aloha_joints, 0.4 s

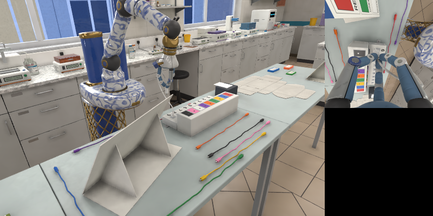R joints -17 24 -14 91 5 75 -156, 496 49 268, -16 -3 -99, -92 37 14, 4, tips 0 -12 147, 8 5 147, -8 5 147. Torso joints 582. Base. Camera 1216 -590 593, -69 58 -42, 66 75 -4
[-0.304, 0.424, -0.250, 1.580, 0.087, 1.310, -2.728, 0.03, 0.000, -0.012, 0.147, 0.008, 0.005, 0.147, -0.008, 0.005, 0.147, 0.582, 0.000, 0.000, 0.000]

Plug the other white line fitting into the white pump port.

[-0.365, 0.620, -0.119, 1.162, 0.097, 1.530, -2.877, 0.02, 0.000, -0.012, 0.147, 0.007, 0.004, 0.147, -0.007, 0.004, 0.146, 0.582, 0.000, 0.000, 0.000]
